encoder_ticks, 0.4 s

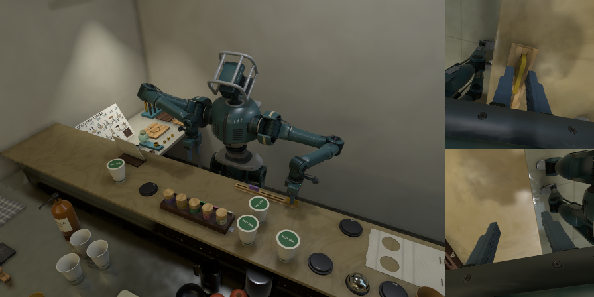R joints 132 40 -113 136 -63 73 -4, 280 -126 111, 0 0 -100, -100 0 0, 60. L joints 125 101 -119 124 -92 99 -65, 297 431 41, -1 0 -100, 100 2 -1, 19. Torso joints 503. Base. Camera 1341 615 1063, -72 -38 -58, -46 89 -2
3552,2497,762,3596,1334,2875,1998,60,3472,3198,695,3460,1006,3172,1314,19,503,0,0,2048

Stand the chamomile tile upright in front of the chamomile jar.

3552,2497,762,3596,1334,2875,1998,60,3472,3197,696,3459,1006,3172,1308,0,503,0,0,2048
